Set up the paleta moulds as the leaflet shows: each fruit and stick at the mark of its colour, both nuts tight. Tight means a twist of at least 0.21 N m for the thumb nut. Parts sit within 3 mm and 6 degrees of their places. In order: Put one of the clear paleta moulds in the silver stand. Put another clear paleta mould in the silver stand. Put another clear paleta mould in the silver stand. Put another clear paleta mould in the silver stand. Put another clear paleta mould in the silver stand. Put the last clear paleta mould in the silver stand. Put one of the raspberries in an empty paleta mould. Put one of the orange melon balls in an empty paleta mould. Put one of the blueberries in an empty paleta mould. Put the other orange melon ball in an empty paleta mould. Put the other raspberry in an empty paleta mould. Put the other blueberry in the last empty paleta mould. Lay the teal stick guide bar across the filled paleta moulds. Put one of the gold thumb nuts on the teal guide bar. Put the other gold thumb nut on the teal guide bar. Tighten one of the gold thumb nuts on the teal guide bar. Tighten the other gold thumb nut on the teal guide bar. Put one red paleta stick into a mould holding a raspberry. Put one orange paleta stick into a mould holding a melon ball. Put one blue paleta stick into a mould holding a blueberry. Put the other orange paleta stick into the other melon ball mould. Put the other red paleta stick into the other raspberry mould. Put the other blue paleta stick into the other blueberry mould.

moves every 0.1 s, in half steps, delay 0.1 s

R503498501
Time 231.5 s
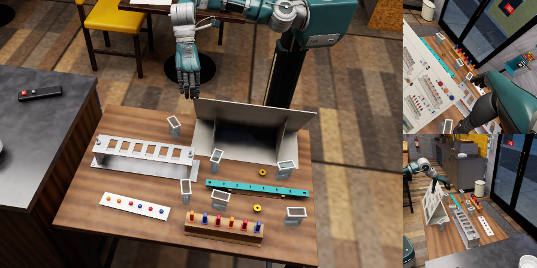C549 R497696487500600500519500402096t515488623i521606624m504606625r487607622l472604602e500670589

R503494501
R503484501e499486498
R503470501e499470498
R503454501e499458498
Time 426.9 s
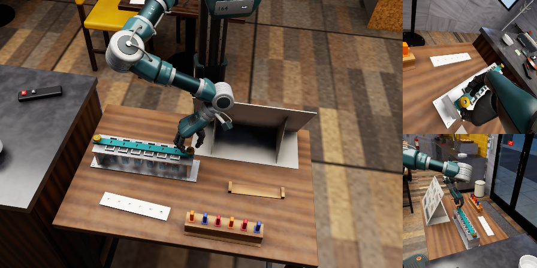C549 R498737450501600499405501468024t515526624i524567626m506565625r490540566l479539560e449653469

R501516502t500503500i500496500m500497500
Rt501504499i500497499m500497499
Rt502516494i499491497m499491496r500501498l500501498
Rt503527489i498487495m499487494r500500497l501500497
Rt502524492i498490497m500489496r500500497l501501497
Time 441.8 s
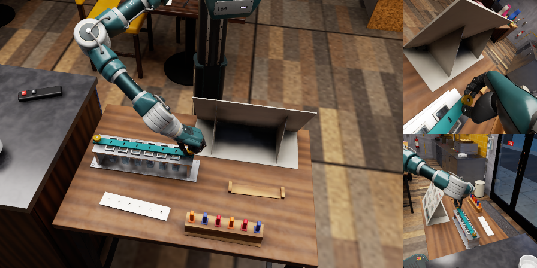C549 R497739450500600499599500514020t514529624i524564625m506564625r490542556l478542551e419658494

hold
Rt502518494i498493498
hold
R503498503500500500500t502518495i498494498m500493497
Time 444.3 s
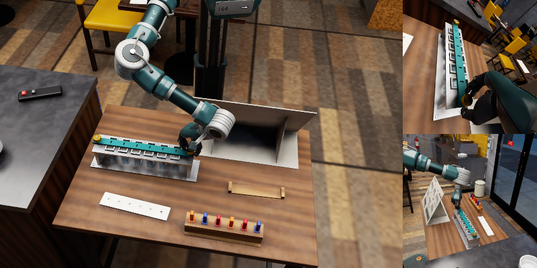C549 R498740450502600499413502549031t514523625i524569625m507570625r490540565l479539559e453658469

R501500504499388503500
R501500504501394502500e487464494
R503498503500408500500
R503498501500426500500
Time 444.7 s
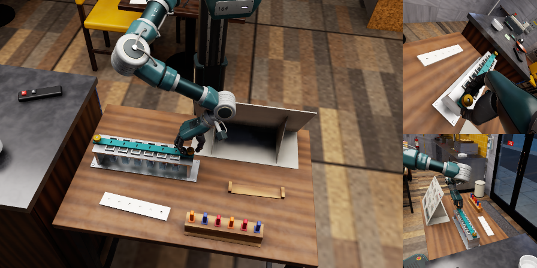C549 R498740450502600499403501474031t514523625i524569625m507570625r490540566l479539559e451651467

R501498504500456500500
hold
R503500503498498501500
hold
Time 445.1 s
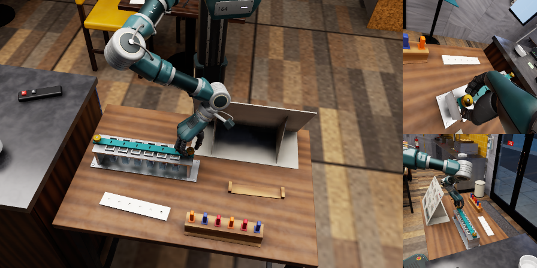C549 R498740450502600499414501449031t514523625i524569625m507570625r490540566l479539559e449650468

hold
R499498503t501504500i500499501m500497500
R499498503500502500500t501506500i500497501m500495500
R501498502500504500500i500496500
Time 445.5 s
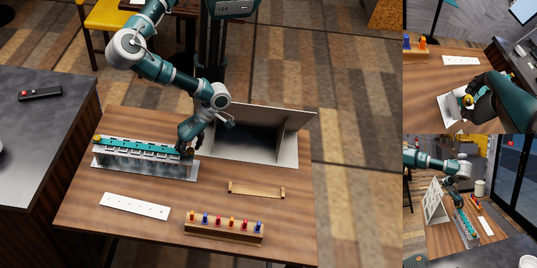C549 R498740450501600499414501449028t515525625i524569626m507568625r490540566l479539559e449650468

R503500501500510500500t500501500i500499500m499500500
R503500501500532500500t501513496i499494498m499495498r500500499l500500499
R501500502500560500500t502522493i499490497m499490496r500500497l500500497
R500498500500586500500t502516495i499493498m500493497l501500497
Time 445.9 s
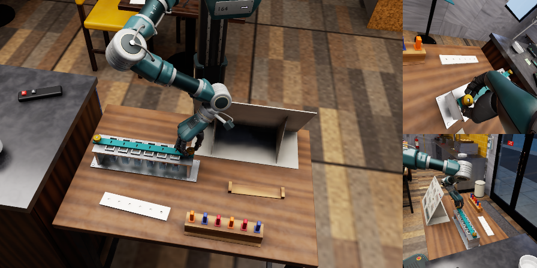C549 R498740450502600499407501463021t515529624i523565625m506565625r490540565l479539559e451652467

R501498502500602500500t502517495i499492498m500492497r500500497
R501498502500610500500t503520493i499491497m500491496r500500497l501501498
R501498502500614500500t503522492i499490497m500490496l500500498
R501498502500614500500t503524491i498489496m500489495r500500497l500500498
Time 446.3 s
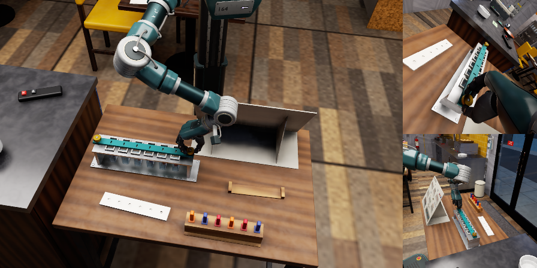C549 R498740450502600499403502524020t515530624i524565625m506565625r490540562l479539556e453657468

R499498504500614500500l500500498
R499498504500614500500r500501497l500501498
R499498504500614500500t503523492i498489497m500490496l500501498e465510521
R501498504500614500500
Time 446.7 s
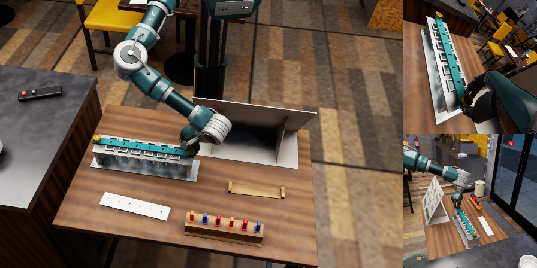C549 R497740450501600499450502587019t515530624i524565625m506564624r491540559l479540553e451662471

R501498504499614498500t503523492i498490497r499501499l500501499
R502498506499614498500t503522492r499501499
R502498506499614498500t502521493m500491497l500501499
R502498506500614500500t502520493i499491497r500501499
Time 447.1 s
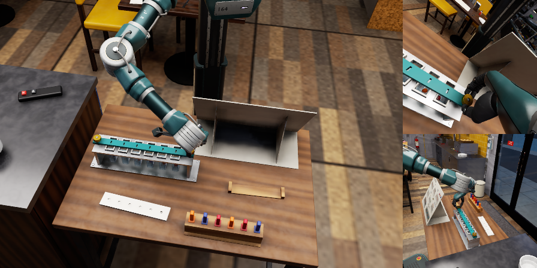C549 R497740450500600499528501596020t515530624i523565625m506564624r490542557l478541552e440663478

R502498506500614500500
R504498505497612499500
R504498505497608499500
R504498505497594499500
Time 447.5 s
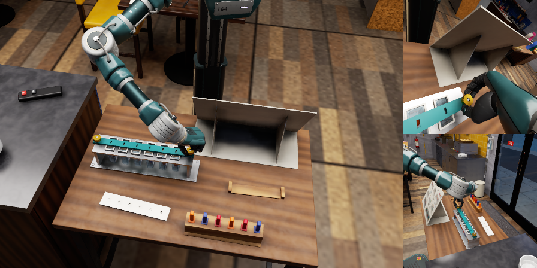C549 R497740450500600499592500539020t515530624i524564625m507565625r490542556l478542551e422661493

R503498503499574498500
R505498502497544499500
hold
hold
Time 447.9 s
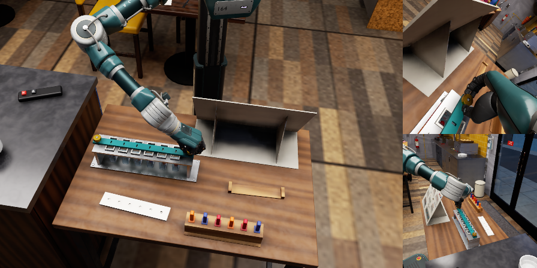C549 R497740450501600499600499495020t515530624i524564625m507564625r490542556l478542551e417658498

hold
R503496503500494500500t501511497i499496499m500496498
R503498503500488500500t499500500i500499500m500500501
R503498503498464501500t500499500i500501500m500501500
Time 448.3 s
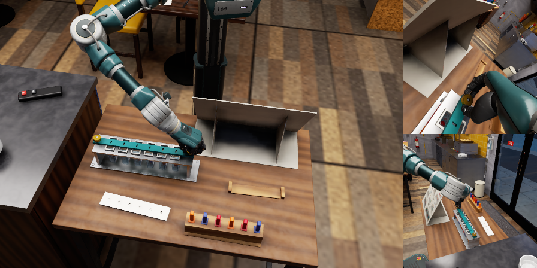C549 R497740450501600499600499495020t515529624i524565625m507565625r490542556l478542551e417658498

R503498503498438501500t500499500i500502500m500502500e527510469
R503498503500414500500t500499500i500502500m500502500
R503500501500398500500t499498500i500503500m500503500
R503500503500388500500i500501500
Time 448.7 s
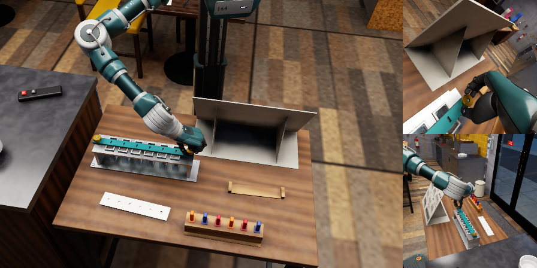C549 R497740450500600499594500533025t515527624i524567625m507567625r490542556l478542551e422660492

R503498503500386500500
R501498504501386502500t500498500r500499502l500499501
R501498502501384502500
R499500503499384503500i500501500r500500503l500499503
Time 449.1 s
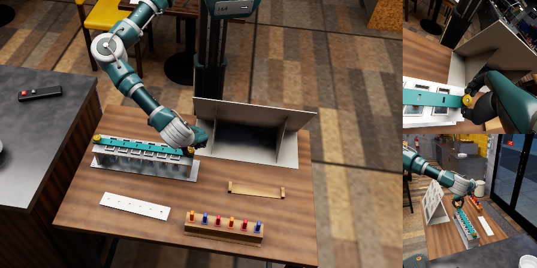C549 R497740450502600499535501594029t515525624i524568625m507569625r490542557l478541551e440664478

R501500502499384503500r500499503e564488458
R501500502499386503500i500502500m500501500l501499506
R501498502499386503500r500499506l501499504
R501498502499384503500l500500503
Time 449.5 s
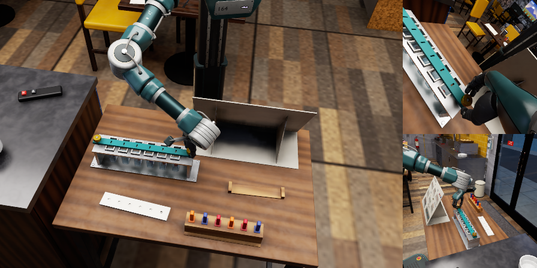C549 R498740450502600499457502590030t515524624i524569625m507570625r490541561l478540556e450661471

R501498502499384503500r500500504l500500502
R501500502499386503500
R501500502499388503500r500500501
R503500503501388502500
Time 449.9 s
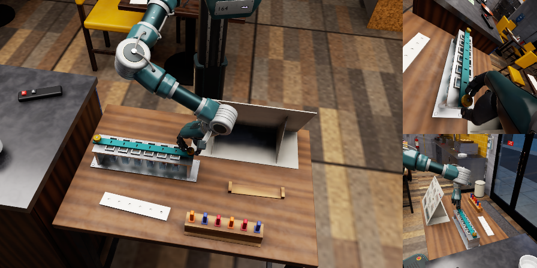C549 R497740450502600499408502540031t515524624i524570625m507570625r490540565l478539559e453658469

R503498503500392500500
R501498504500406500500
R501498504500426500500e481470500
R501500504500458500500
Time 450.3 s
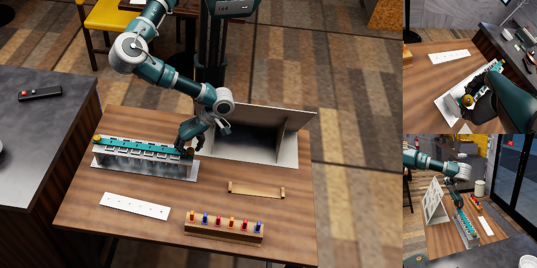C549 R498740450502600499406502467031t515524624i524570625m507570625r490540566l478539559e450653468

R503498501498484501500
hold
hold
Rt500503500i500499500m500497500
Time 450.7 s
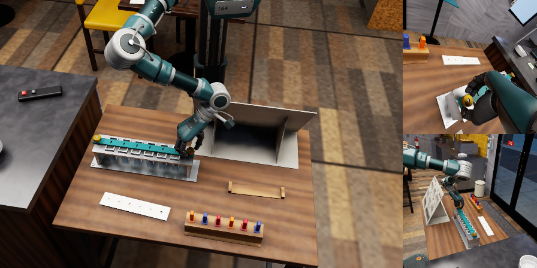C549 R498740450502600499414501449031t515524624i524570625m507570625r490540566l478539559e449650468

R501500502500502500500t500505500i500497500m500495500
R501500502500504500500
R501500504500510500500t500504500i500497500m500495500
R501500504500532500500t500499500i500497501m499500500
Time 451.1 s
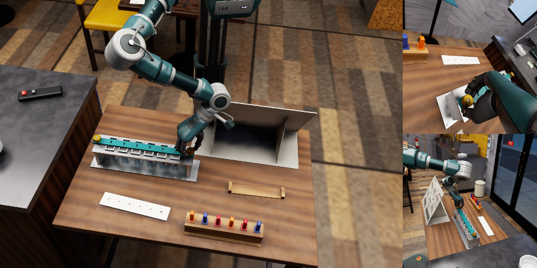C549 R498740450502600499412501452024t515527625i524567625m507566625r490540566l478539559e449650468

R501500502500560500500i500497501
R503500501500586500500t501507499i499499500m500496499
R503498501500602500500t503522493i499493497m500489496r500500498l501500499
R501498504500610500500t504532488i498487495m500484494r500500497l501500497
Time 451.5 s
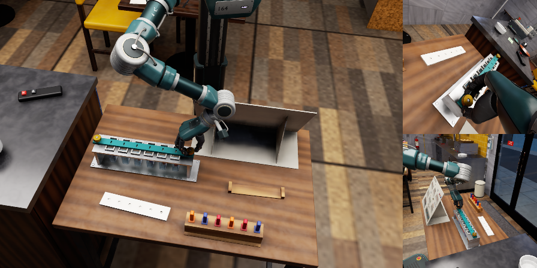C549 R498740450502600499400502495022t514528624i524565626m506565625r490540566l478539559e452654468

R501498502500612500500t503528489
R499498503500614500500t503525491m499485494r500500497l501500498
R499498503500614500500t503523492i498489497m499486495r500500497l500500498
R501498504500614500500t503521493i498491497m499488495l500500498
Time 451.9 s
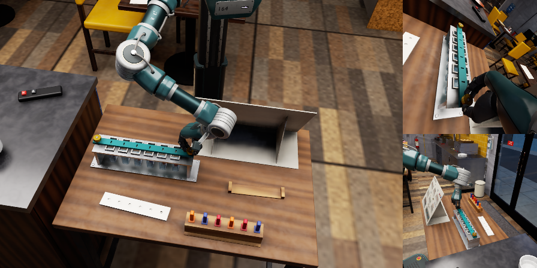C549 R497740450501600499427502568019t514530624i524564625m506564625r490540562l479539556e453660470

R501498504500614500500t502519494i499493498m499490496r500500497l500500498e465510521
R501498504500614500500t501516495i499494498m500491496l500501498
R501498504500612500500t501514496m500492497r500501497l500501498
R501500504497612499500t501513496i499495498l500501498
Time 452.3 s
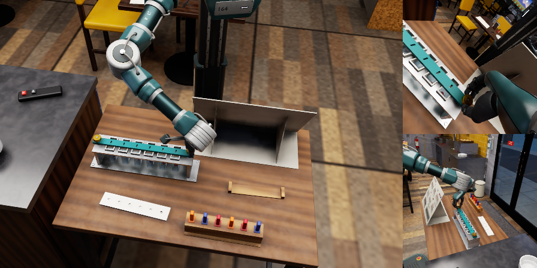C549 R497740450500600499508501600020t515529624i524564625m506564625r490540559l479540553e443663476

R501498504497614499500i499496499m500493497
R501498504499614498500t501514496r499501499l500501499
R501498504500614500500t501517495i499494498m499491496
R503498503498612501500
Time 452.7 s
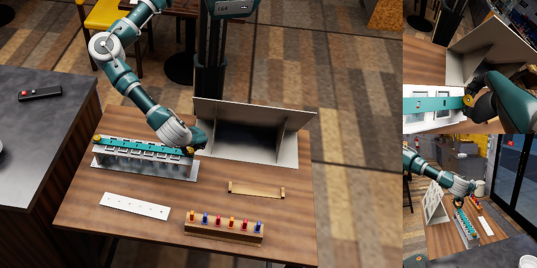C549 R497740450500600500577500563020t514529624i524564625m506564625r490542557l478541551e428663487

R503498503497608499500t502517495r500501499
R503498503497594499500t502518494
R503498503499574498500t502518495i499494499r500501499
R505498502499544498500t502520494i499493498m500489496
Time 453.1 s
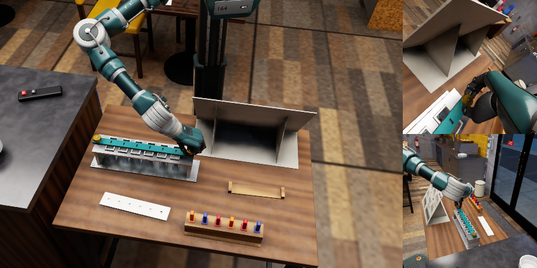C549 R497740450501600500600499502020t514529624i524564625m505564625r490542556l478542551e418659497

Rt502514496i499496499m500492497
hold
R503498503t502516496i499496499
Rt501513497m500494498
